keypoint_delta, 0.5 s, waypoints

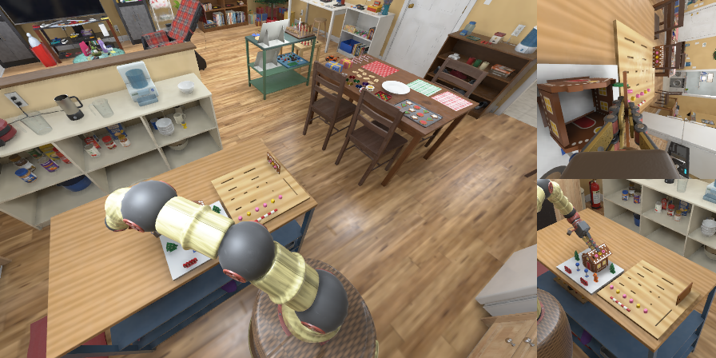R -337 831 466, 70 58 43, 49 -82 30, 5. Base. Camera 1846, 1 78 62, 100 -1 0

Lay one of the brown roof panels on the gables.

R495509497502497503498504500 B500500500
